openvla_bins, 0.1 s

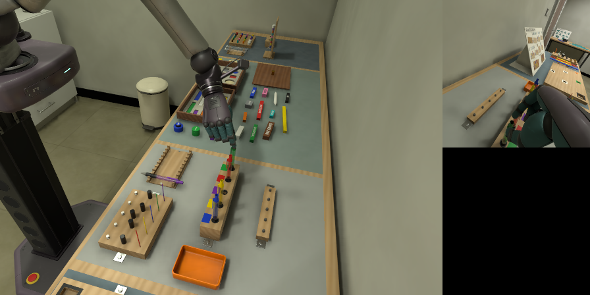R 33 -19 795, 34 80 49, -4 53 -85, 8, tips 15 31 124, 15 63 126, 7 44 74, -10 40 66, -22 39 59. Base. Camera 649, 5 -76 -64

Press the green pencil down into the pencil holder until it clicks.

128 126 127 125 117 132 22 128 128 128 128 128 128 128 128 128 128 128 128 128 128 128 128 128 128
